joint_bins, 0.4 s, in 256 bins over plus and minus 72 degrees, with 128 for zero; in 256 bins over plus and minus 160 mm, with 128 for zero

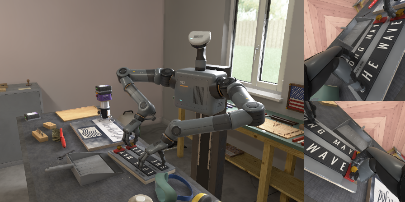R joints 68 76 -101 140 23 -73 113, 460 -162 51, 0 0 -100, 97 -23 0, 18, tips 14 29 123, 25 62 124, 6 65 125, -14 43 56. L joints 57 63 -68 101 -114 42 -161, 544 80 44, 2 -1 -100, -79 61 -2, 96, tips 18 8 123, 29 -106 123, 6 -107 125, -18 -107 121. Torso joints 720. Base. Camera 1368 845 674, -70 -66 -27, -69 73 1

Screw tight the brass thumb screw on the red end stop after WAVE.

128 131 128 128 126 135 122 60 123 118 130 128 133 129 128 135 130 128 128 128 128 128 128 128 128 128 128 255 128 128 128 128 128 128 128 128 128 128 128 128 128 128 128 128
